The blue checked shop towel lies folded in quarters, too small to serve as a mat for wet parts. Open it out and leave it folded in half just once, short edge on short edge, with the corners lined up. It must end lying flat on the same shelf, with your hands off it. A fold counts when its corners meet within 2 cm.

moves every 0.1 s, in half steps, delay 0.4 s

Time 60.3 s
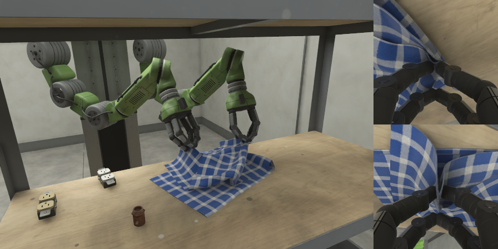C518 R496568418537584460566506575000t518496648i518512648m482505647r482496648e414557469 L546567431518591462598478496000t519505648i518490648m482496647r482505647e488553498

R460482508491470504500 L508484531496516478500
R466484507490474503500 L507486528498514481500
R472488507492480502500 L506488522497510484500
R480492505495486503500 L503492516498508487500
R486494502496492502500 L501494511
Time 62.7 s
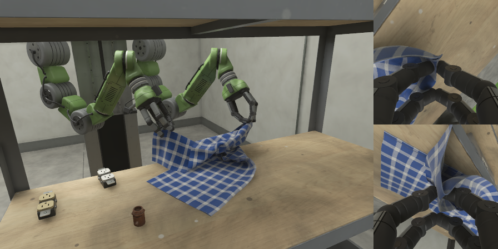C518 R480557429551579465519530594000t518496648i518512648m482505647r482496648e399562474 L552557453541577451573440467000t519506648i518491648m482496647r482505647e480563512

R470442554488476497500 L487456570509512473500
R465432552491480495500 L475446569508508476500
R461422552494482492500 L467438571508504479500
R459414553497484490500t500535474 L462434569508502479500
R457410554499486489500e481456511 L459432566508502479500e491492509
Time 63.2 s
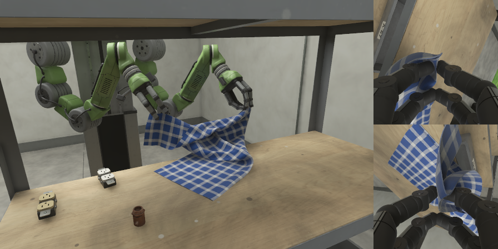C518 R474546442558574466500543590000t518496648i518512648m482505647r482496648e394561479 L552549471551570450552429453000t519506648i518491648m482496647r482505647e475565520

R456410552498486487500 L459430566507502481500
R458412551497486488500 L459432566507500483500
R462422547497486488500 L462440560507500483500
R466434541497488490500 L467448551507500486500
R474452530499492494500 L474464539504500489500
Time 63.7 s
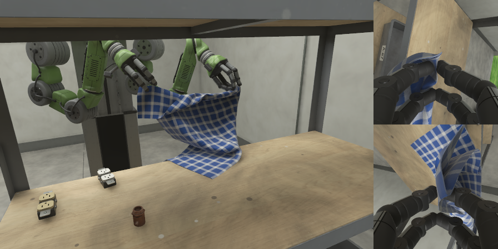C518 R464523456570566472491547588000t518496648i518512648m482505647r482496648e390551483 L543531489563562453536423447000t519506648i518491648m482496647r482505647e471562525

R481472520498496496500 L482480528504500494500
R490492511 L492496515e483498501
R496506506498498501500 L496508506
R498514501499500503500 L499516503503500501500
R499520498499500503500 L500518500504500503500
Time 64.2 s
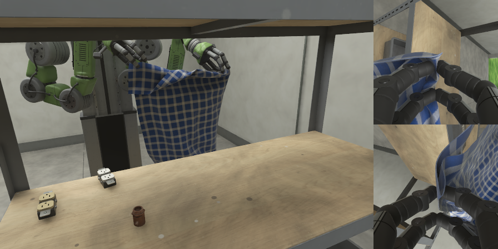C518 R457507466577560477487550586000t518496648i518512648m482505647r482496648e386543485 L535520502570556456527422443000t520506648i518491648m482496647r482505647e466557528

R503528492498502505500 L503526492502500504500
R507536486498502510500 L506534484501502506500
R510548475498502514500 L509546472501502511500
R512562465497504517500e489518496 L513558463502502514500
R519576456496506520500e493522495 L517572452501504517500e505512496
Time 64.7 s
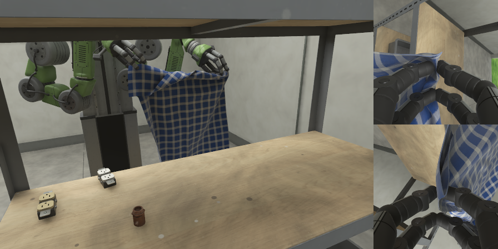C518 R457512466575562476486550585000t518496648i518512648m482505647r482496648e385546486 L535524502569558457528424442000t520506648i518491648m482496647r482505647e464559528

R522584449495506522500 L520580444502506519500
R522588445496506524500 L522584439502506519500
R522590443496506524500 L523580438500504518500
R524586440494504520500 L523576438501504517500
R523578438495504518500 L522566439502504514500
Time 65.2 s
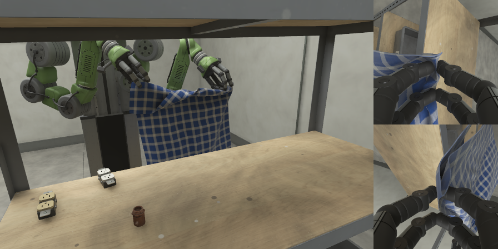C518 R462532454561574471480550584000t518496648i518512648m482505647r482496648e384551484 L540544489557569455537430439000t520506648i518491648m482496647r482505647e464565526

R524570435495504513500e511510490 L522554439502502513500e528514480
R525564431494504510500e517518481 L522542439503502510500e518506487
R525556426494504505500 L519532438503502507500
R526550424493502503500 L519526438503500505500
R526546421495502503500 L522524434502500504500
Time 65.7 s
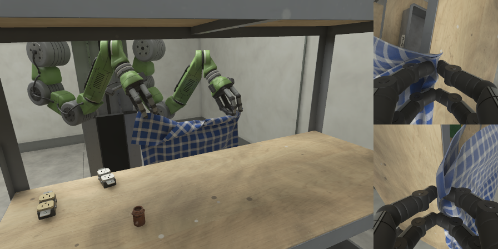C518 R468553439547582467474549584000t518496648i518512648m482505647r482496648e388556480 L546562473546577455545437437000t520506648i518491648m482496647r482505647e469570522

R529542422494502501500 L524522433
R528534420490502498500 L526516430497500499500
R529526417488502494500 L528512424496500495500
R530516415488502493500 L528510420493500490500
R532512414487500491500 L531508416490500489500
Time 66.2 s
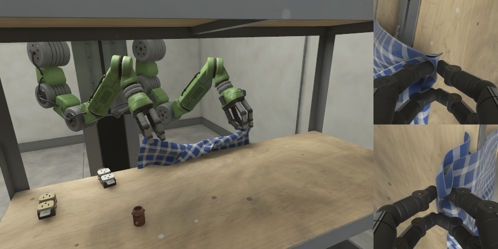C518 R476567418542582462474551582000t518496648i518512648m482505647r482496648e394560473 L552570456541581457547441435000t520505648i518491648m482496647r482505647e476569515

R533508411487500491500 L534504413489498487500
R533504411486502489500 L535504410489498485500
R533502411486500489500 L535504410489500485500
R534504413486500489500 L534504413489500485500
R533504411485502487500 L534504413488500484500
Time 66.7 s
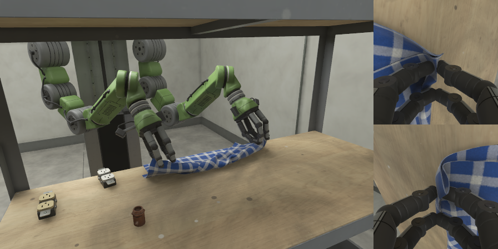C518 R486573392546575453478561576000t518496648i518512648m482505647r482496648e400560464 L562574430547574453543434439000t519506648i518491648m482496647r482505647e483568505

R533504411485502487500 L536504412488500484500
R532502414486500489500 L535502415489498485500
R532502418487500491500 L532502418489498487500
R526502430487500491500 L527502432489500487500
R521500446489500492500 L521500446490500489500
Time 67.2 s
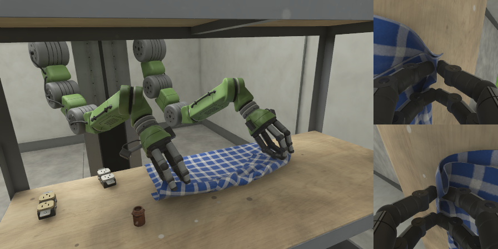C518 R495575370551566445484570569000t518496648i518512648m482505647r482496648e406555453 L572576408555564447535424445000t519506648i518491648m482496647r482505647e488564494

R513498463493500495500 L514498464
R508494479496500495500 L508496480496500495500
R500496491 L503498492
hold
hold
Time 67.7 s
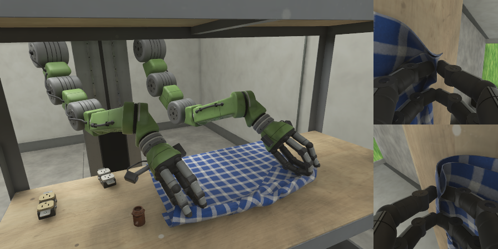C518 R502576352555558440489577563000t518496648i518512648m482505647r482496648e412548444 L579577390561556443529418450000t519506648i518491648m482496647r482505647e492558485

hold
hold
hold
hold
L499496503
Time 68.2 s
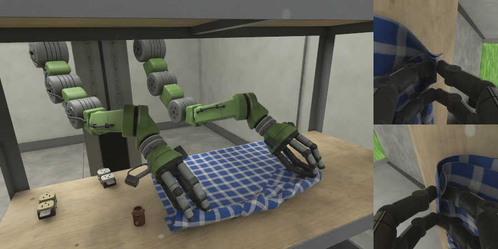C518 R502576351556556439490577562000t518496648i518512648m482505647r482496648e412547443 L580577389561554442528417451000t519506648i518491648m482496647r482505647e492558484

hold
hold
L498498501
hold
hold
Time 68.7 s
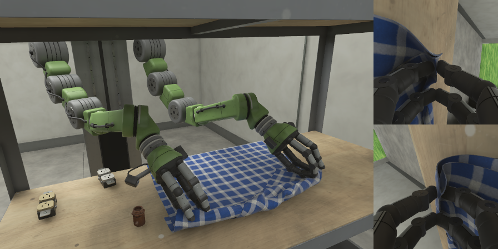C518 R502576351556556439490577562000t518496648i518512648m482505647r482496648e412547443 L580577389561554442528417451000t519506648i518491648m482496647r482505647e493558484

hold
hold
hold
hold
hold
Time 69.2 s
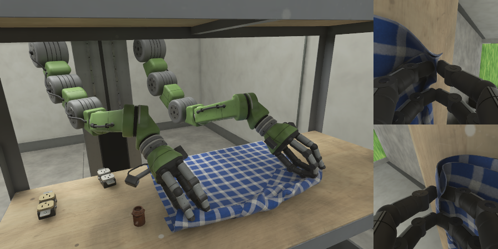C518 R502576351556556439490577562000t518496648i518512648m482505647r482496648e412547443 L580577389561554442528417451000t519506648i518491648m482496647r482505647e493558484

hold
hold
hold
hold
hold
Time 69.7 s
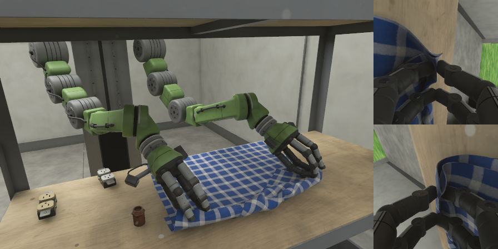C518 R502576351556556439490577562000t518496648i518512648m482505647r482496648e412547443 L580577389561554442528417451000t519506648i518491648m482496647r482505647e493558484

hold
hold
hold
hold
hold
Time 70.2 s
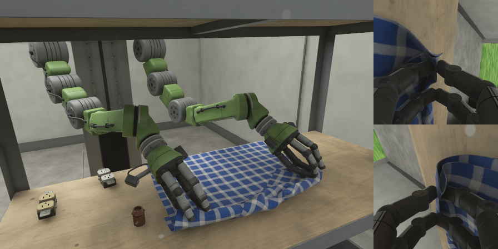C518 R502576351556556439490577562000t518496648i518512648m482505647r482496648e412547443 L580577389561554442528417451000t519506648i518491648m482496647r482505647e493558484

hold
Rt500532477i500455467m500459467r500543464 Lt499466477i500546466m500541467r500459467
Rt500516489i500471483m500477484r500525482 Lt499483488i500528483m500523484r500477484
Rt500493497i500497496m500503497r500496496 Lt499505497i500501496m500496497r500504497
Rt500483499i500510499m500515500r500483499 Lt499515499i500488499m500484500r500516500
Rt500483500i500513500r500483501 Lt499515500i500485500m500482501
Li500486502
Rt500497500i500504500 Lt500503500i500495501m500495501
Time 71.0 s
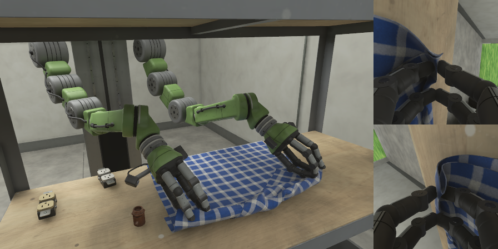C518 R502576351556556439490577562000t518494646i518510646m482507646r482495646e412547443 L580577389561554442528417451000t519508647i518492646m482495646r482506645e493558484

Rm500502500r500498500 Lm500499500
Ri500499500 Lt500499500i500501500
hold
hold
hold
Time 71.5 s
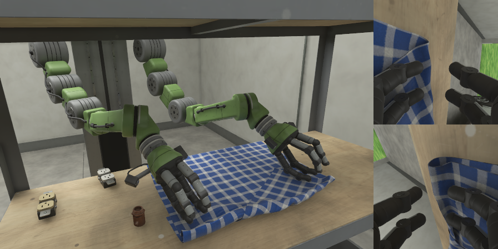C518 R502576351556556439490578562028t518478646i518522646m482520647r482479647e412547443 L580577389561554442528417451029t518522647i518478647m482478647r482520646e493558484

hold
hold
hold
hold
hold
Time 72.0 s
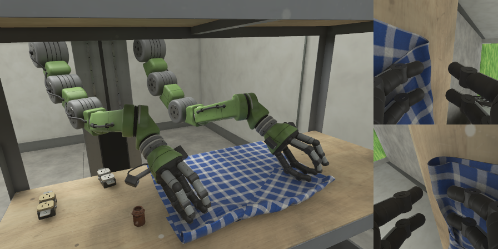C518 R502576351556556439490578562027t518478646i518521646m482521647r482479647e412547443 L580577389561554442528417451027t518521647i518478647m482478646r482521646e493558484

R496492506i500501500m500501500 L495492504r500501500
R495486509501500502500t500499500i500502500m500502500r500499500 L495484509501500502500t500501500i500499500m500499500r500502500
R493478514504500505500 L493476514504500505500
R491472522507500505500t500497500i500503500m500503500r500497500 L491470522507502510500t500503500i500498500m500497500r500503500
R486468531511500508500t500498500 L489470528511502513500i500498500
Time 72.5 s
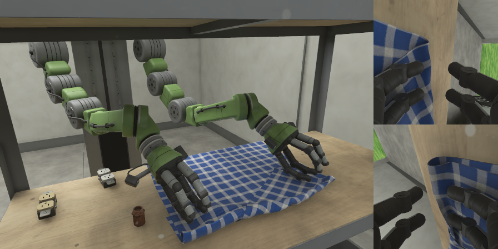C518 R502576351556556439490577562027t518478646i518521646m482521647r482479647e412547443 L580576389561554442528417451027t518521647i518478647m482478646r482521647e493558484

R484466536515500513500t500497500i500503500m500503500r500497500 L490470531514502515500t500502500i500498500r500503500
R483474539519500516500r500497500 L492474530519504517500t500502500i500497500m500497500r500503500
R481484540524498517500t500497500i500503500m500503500r500497500 L495484531523506520500t500502500i500497500
R479496543527498520500t500497500i500503500m500503500r500497500 L499496531526506521500t500503500i500496500m500497500r500503500
R480502545530498521500i500503500m500503500r500497500 L500500529528508522500
